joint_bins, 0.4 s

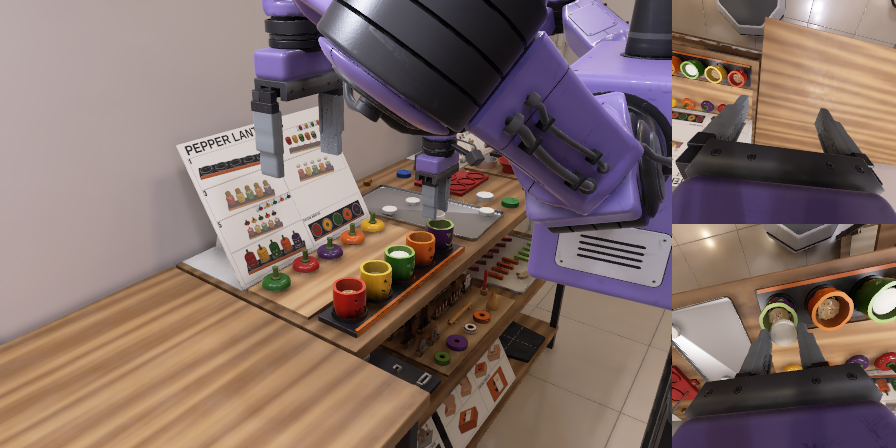R joints 132 49 33 129 -63 -68 90, 389 -217 903, 0 -1 -100, 13 99 -1, 37. L joints 162 60 44 120 -16 -115 78, 383 259 1153, 0 0 -100, 13 99 0, 94. Torso joints 758. Base. Camera 31 760 1341, 48 -77 -42, -86 -52 -2

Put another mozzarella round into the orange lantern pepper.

117 98 145 120 135 135 145 93 128 127 128 128 128 128 128 255 128 128 128 128
